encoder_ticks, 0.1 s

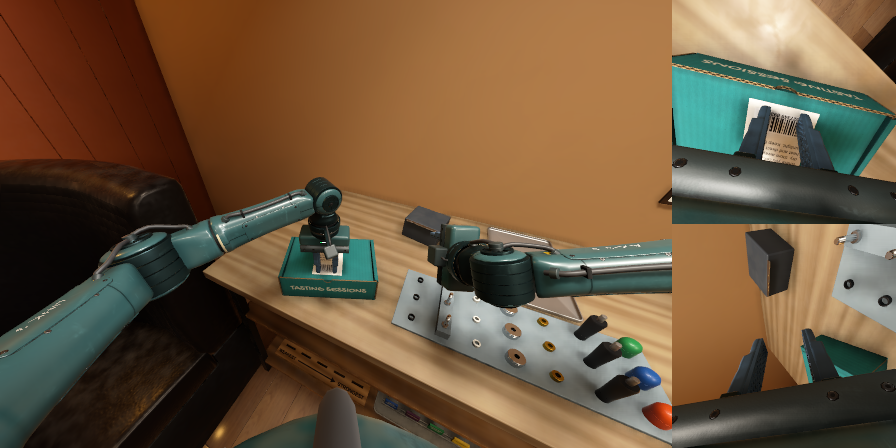R joints 110 56 -125 136 23 -72 14, 483 -217 182, 85 -5 -53, -53 4 -85, 40. L joints 74 13 -76 76 72 -96 58, 511 26 85, 1 -1 -100, 5 100 -1, 30. Torso joints 370. Base. Camera 116 0 513, 81 0 -59, 0 -100 0
3296,2689,630,3601,2305,1229,2203,40,2891,2192,1186,2913,2870,960,2705,30,370,0,0,2048

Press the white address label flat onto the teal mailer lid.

3296,2689,630,3599,2306,1230,2203,40,2887,2191,1185,2909,2871,963,2701,30,370,0,0,2048
